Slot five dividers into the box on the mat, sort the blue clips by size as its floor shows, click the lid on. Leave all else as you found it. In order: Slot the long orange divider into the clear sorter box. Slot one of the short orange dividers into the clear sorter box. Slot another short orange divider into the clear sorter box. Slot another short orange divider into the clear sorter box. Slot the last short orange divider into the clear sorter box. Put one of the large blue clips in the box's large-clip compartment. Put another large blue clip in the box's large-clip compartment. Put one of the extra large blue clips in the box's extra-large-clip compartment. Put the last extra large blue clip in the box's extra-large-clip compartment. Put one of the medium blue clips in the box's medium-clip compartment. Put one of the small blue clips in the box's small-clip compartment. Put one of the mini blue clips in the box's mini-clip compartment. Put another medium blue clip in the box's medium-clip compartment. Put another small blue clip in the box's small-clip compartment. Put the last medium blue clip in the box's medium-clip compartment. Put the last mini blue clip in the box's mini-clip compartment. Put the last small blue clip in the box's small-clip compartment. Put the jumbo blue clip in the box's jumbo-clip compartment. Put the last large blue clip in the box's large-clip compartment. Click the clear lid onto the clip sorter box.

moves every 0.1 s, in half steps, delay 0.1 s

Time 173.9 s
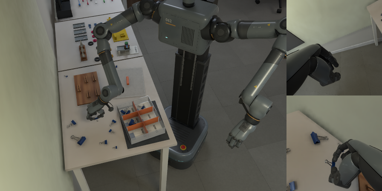C548 R431828504500600504402501479005t517530608i525559609m506544566r487541559e439735585 L603782429500600500574500568015t517469623i525437625m506437625r487459567e656683507

R622498516510468502500e502504495
R624500517511468500500e507512490
R624500517510468502500e510514483
R626502518510468502500e516520474
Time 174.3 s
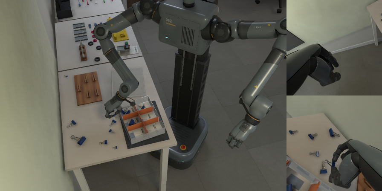C548 R457828508496599510410501456005t517530608i525559609m506544566r487542558e440737583 L604782429500600500574500568015t517469623i525437625m506437625r487459567e656683507

R624500517510468502500e520522470
R623500519509468504500e525526463
R622500518509468504500e530528459
R613502516509470504500e534530458
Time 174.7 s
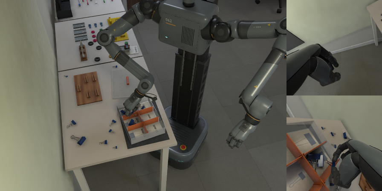C548 R484828513489598515423502436005t517530608i525559609m506544566r487542558e445743575 L604782429500600500573500568015t517469623i525437625m506437625r487459567e656683507

R595502514507476503500e533524462
R568500511504482502500
R541500506502488501500
hold
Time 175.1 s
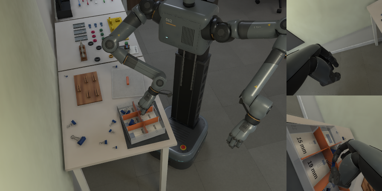C548 R499828515484597517433502426005t517530608i525559609m506544566r487542558e451747569 L604782428500600500573500568015t517469623i525437625m506437625r487459567e656683507

hold
hold
hold
R501508503502494501500
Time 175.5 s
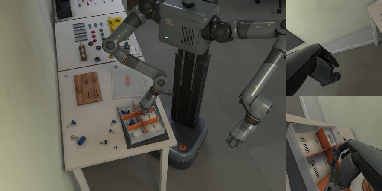C548 R499828515485597517434503425005t517530608i525559609m506544566r487542558e451747569 L604782429500600500574500568015t517469623i525437625m506437625r487459567e656683507

R502518505502488501500
R502534505
R501548503500496500500
R499552502e518518495
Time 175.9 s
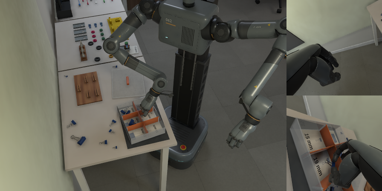C548 R500834516483597517438503422005t517530608i525559609m506544566r487542558e452748569 L604782429500600500574500568015t517469623i525437625m506437625r487459567e656683507

R500550500
R500538500500500500500
R499526502
R500514500
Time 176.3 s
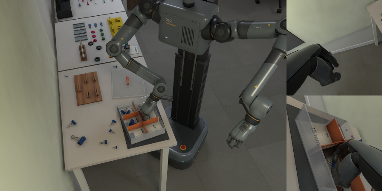C548 R499844516483597517438503422005t517530608i525559609m506544566r487542558e455752569 L604782428500600500574500568015t517469623i525437625m506437625r487459567e656683507

hold
hold
hold
Rt501502499i500498499
Rt501500500i500499500
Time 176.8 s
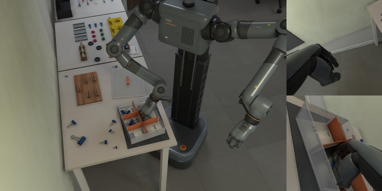C548 R499844516483597517438503421005t516530608i525559609m506544566r487542558e456753569 L603782428500600500574500568015t517469623i525437625m506437625r487459567e656683507

Rt500499500i500501500
Rt500498500i500502500
Rt500497500i500503500
Rt500496501i500504500
